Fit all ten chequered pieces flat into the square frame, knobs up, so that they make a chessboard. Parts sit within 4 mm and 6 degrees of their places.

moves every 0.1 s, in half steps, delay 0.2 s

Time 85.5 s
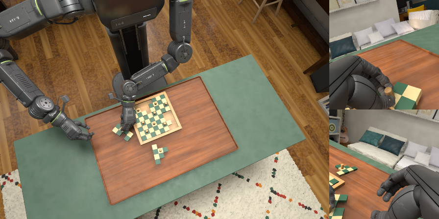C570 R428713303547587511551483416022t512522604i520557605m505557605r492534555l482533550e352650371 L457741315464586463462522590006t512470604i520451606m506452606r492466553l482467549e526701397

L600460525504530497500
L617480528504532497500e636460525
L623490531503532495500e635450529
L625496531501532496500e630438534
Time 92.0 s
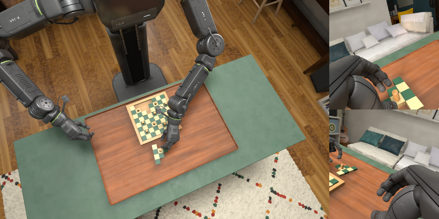C570 R428713303547588511551483416022t512522604i520557605m505557605r492534555l482533550e352650371 L506735293459586469477523595023t512478605i520443605m506443606r492466555l482467550e555685392

hold
hold
hold
hold
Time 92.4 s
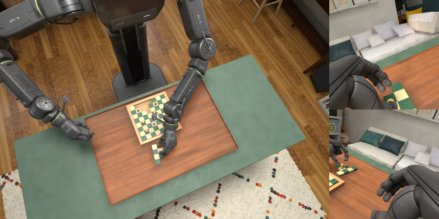C570 R428713303547587511551483416022t512522604i520557605m505557605r492534555l482533550e352650371 L504738288460585466471523593023t512478605i520443605m506443606r492466555l482467550e548688390

hold
Le485518509
Le475532517
L500498502e463540523
Le459538523
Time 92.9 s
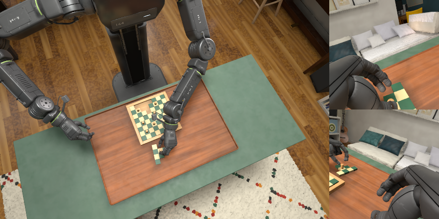C570 R428713303547587511551483416022t512522604i520557605m505557605r492534555l482533550e352650371 L504738288460585466471524593023t512478605i520443605m506443606r492466555l482467550e547688390

hold
L503500504
hold
hold
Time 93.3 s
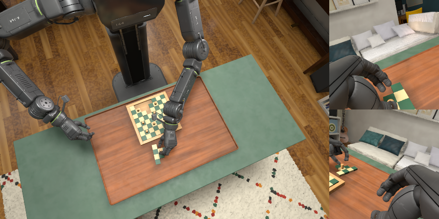C570 R427713303547587511551483416022t512522604i520557605m505557605r492534555l482533550e352650371 L503737288460585466471523593023t512478605i520443605m506443606r492466555l482467550e542695394

hold
hold
L500510502t501493500i500505500m500506500
L500524502
L502530502t500494500i500505500m500506500
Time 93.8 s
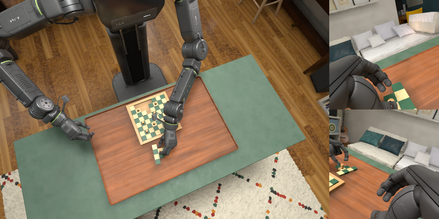C570 R428713303547587511551483416022t512522604i520557605m505557605r492534555l482533550e352650371 L504738288460585466471524593022t512478605i520443605m506443606r492466555l482467550e541695395

L500528502t500494500i500505500m500506500
L501518504t500495500i500505500m500506500
L501510504t500499499i500505500m500501499
Lt500496498i499502499m499503498
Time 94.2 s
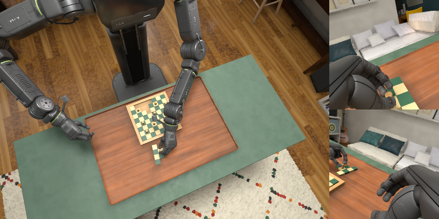C570 R428713303547587511551483416022t512522604i520557605m505557605r492534555l482533550e352650371 L504742288460585466471524593009t513471605i520449605m506450606r492466555l482467550e540696394

L500502502r500500499l501500499
Lt500496499
Li500501500
hold
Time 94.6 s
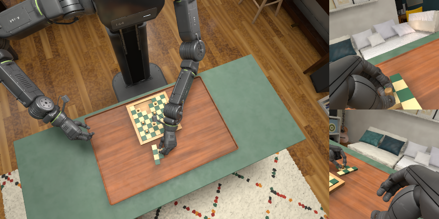C570 R428713303547587511551483416022t512522604i520557605m505557605r492534555l482533550e352650371 L504744288460585466471524593005t513469604i520451605m505452605r492466554l482467549e539696394

L502494502
L502474502
L501450504498502500500
L496430513498520500500
L491424528500540500500
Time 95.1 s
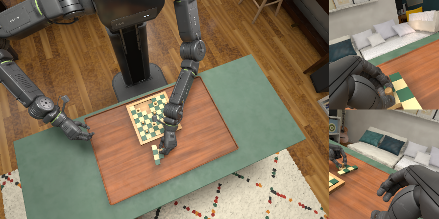C570 R428713303547587511551483416022t512522604i520557605m505557605r492534555l482533550e352650371 L504740288460585466471524593006t513470604i520450606m505452605r492466554l483467549e540695395

L487440551502554500500
L480462573502560500500
L476482585502562500500
L474492592502564500500
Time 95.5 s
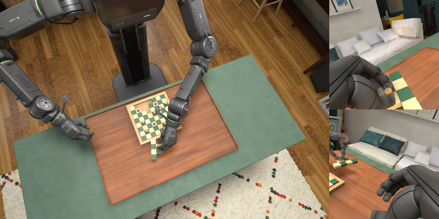C570 R428713303547587511551483416022t512522604i520557605m505557605r492534555l482533550e352650371 L502731293454585475492524597006t513470605i521450606m505453605r492466554l482467549e551690394

L476496592502564498500
L476498592502562498500
L473498590502562500500
L469496591502564500500
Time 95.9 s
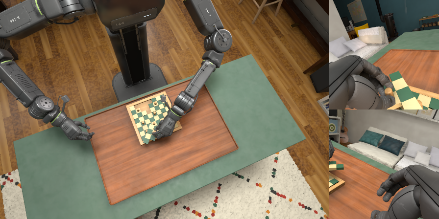C570 R428713303547587511551483416022t512522604i520557605m505557605r492534555l482533550e352650371 L497730310450587495531523592006t513470605i521450606m505453605r492466554l482467549e565678394

L469494591500566500500
L470496593500566500500
L469498591500564500500
L469502589500562500500
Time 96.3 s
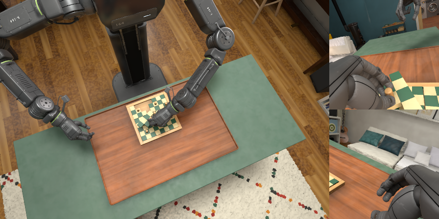C570 R428713303547587511551483416022t512522604i520557605m505557605r492534555l482533550e352650371 L492729326453587514563522575006t513470605i521450606m505453605r492466554l482467549e566680397

L471508580500556500500
L477514567500548500500
L485512543500532500500
L494506523
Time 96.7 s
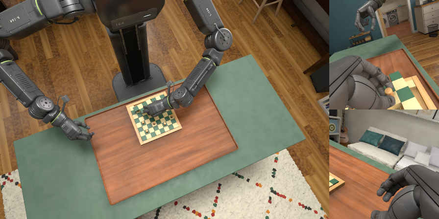C570 R428713303547587511551483416022t512522604i520557605m505557605r492534555l482533550e352650371 L487730338460587527582522553006t513470605i521450606m505453605r492466554l482467549e565682398

hold
L501500504
hold
hold
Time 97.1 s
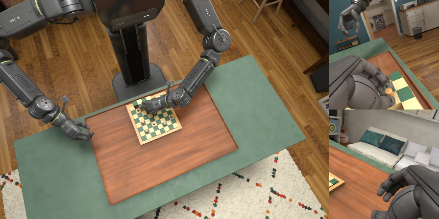C570 R428713303547587511551483416022t512522604i520557605m505557605r492534555l482533550e352650371 L486732342463587531587522544006t513470605i521450606m505453605r492466554l482467549e563683397

L502504500501500496500
L504510499502500489500e497488484
L502518500e493490485
L502524502
L500528502500500498500
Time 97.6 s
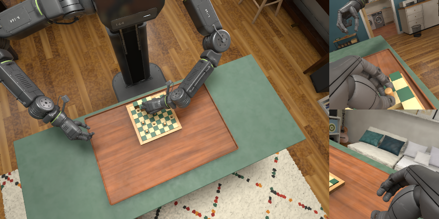C570 R428713303547587511551483416022t512522604i520557605m505557605r492534555l482533550e352650371 L486733342466588532588518544006t513470605i521450606m505453605r492466554l482467549e563682396

L501528504
L500520502
hold
hold
